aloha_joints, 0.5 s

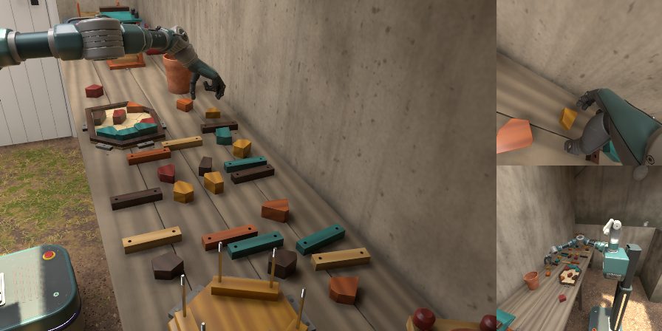R joints 98 23 -111 67 69 -58 66, 734 -102 82, -1 0 -100, 98 -20 -1, 71, tips 15 4 125, 24 89 126, 6 89 125, -10 40 66, -21 39 60. Torso joints 664. Base. Camera 204 -1328 625, 43 73 -52, 88 -48 5
[1.702, 0.410, -1.929, 1.173, 1.206, -1.006, 1.159, 0.73, 0.015, 0.004, 0.125, 0.024, 0.089, 0.126, 0.006, 0.089, 0.125, -0.010, 0.040, 0.066, -0.021, 0.039, 0.060, 0.664, 0.000, 0.000, 0.000]

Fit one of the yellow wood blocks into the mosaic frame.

[1.643, 0.366, -1.912, 1.032, 1.227, -0.937, 1.046, 0.74, 0.015, 0.003, 0.125, 0.024, 0.089, 0.125, 0.006, 0.089, 0.125, -0.010, 0.040, 0.066, -0.021, 0.039, 0.060, 0.665, 0.000, 0.000, 0.000]
